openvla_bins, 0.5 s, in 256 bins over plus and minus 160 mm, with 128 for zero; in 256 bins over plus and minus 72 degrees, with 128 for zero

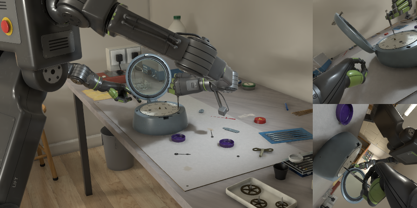R 71 -65 1409, -32 -15 93, -93 22 -29, 0, tips 16 36 106, 19 52 108, 7 45 63, -10 43 56, -22 42 51. L -128 13 1584, 40 89 22, -87 44 -23, 0, tips 33 -78 94, 29 -110 122, 5 -40 64, -10 -38 59, -22 -37 54. Base. Camera 554, -4 -94 -33

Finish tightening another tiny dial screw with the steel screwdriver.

129 124 127 128 128 128 0 128 128 128 128 128 128 128 128 128 128 128 128 128 128 128 128 128 128 128 128 128 0 128 128 128 128 128 128 128 128 128 128 128 128 128 128 128 128 128 128
